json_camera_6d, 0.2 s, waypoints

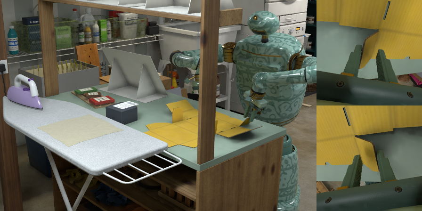R 250 -17 2445, 19 98 8, -59 5 81, 28. L 437 57 2215, -19 83 53, -59 -53 61, 28. Base. Camera 1614, 0 -95 -31
{"right": {"position": [0.250, -0.017, 2.445], "rotation": [-0.789, 0.195, -0.582, -0.585, 0.047, 0.809], "gripper": 0.028}, "left": {"position": [0.437, 0.057, 2.215], "rotation": [-0.787, 0.194, -0.586, -0.587, -0.527, 0.614], "gripper": 0.028}, "base": [0.000, 0.000, 0.000]}

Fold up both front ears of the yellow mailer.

{"right": {"position": [0.287, -0.020, 2.393], "rotation": [-0.789, 0.195, -0.583, -0.589, 0.028, 0.807], "gripper": 0.028}, "left": {"position": [0.400, 0.023, 2.255], "rotation": [-0.788, 0.194, -0.584, -0.589, -0.511, 0.625], "gripper": 0.028}, "base": [0.000, 0.000, 0.000]}
